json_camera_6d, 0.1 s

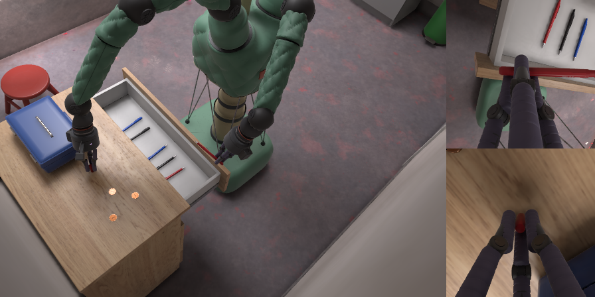R -453 63 1240, -5 82 57, -77 34 -54, 13. L -13 37 1254, -52 53 66, -85 -29 -44, 14. Camera 1931, 11 -53 -84
{"right": {"position": [-0.453, 0.063, 1.240], "rotation": [0.637, 0.468, -0.612, -0.769, 0.337, -0.543], "gripper": 0.013}, "left": {"position": [-0.013, 0.037, 1.254], "rotation": [0.043, 0.795, -0.605, -0.851, -0.289, -0.439], "gripper": 0.014}}

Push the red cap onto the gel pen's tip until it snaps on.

{"right": {"position": [-0.449, 0.051, 1.227], "rotation": [0.635, 0.457, -0.623, -0.772, 0.337, -0.539], "gripper": 0.000}, "left": {"position": [-0.013, 0.037, 1.254], "rotation": [0.043, 0.795, -0.605, -0.851, -0.289, -0.439], "gripper": 0.000}}
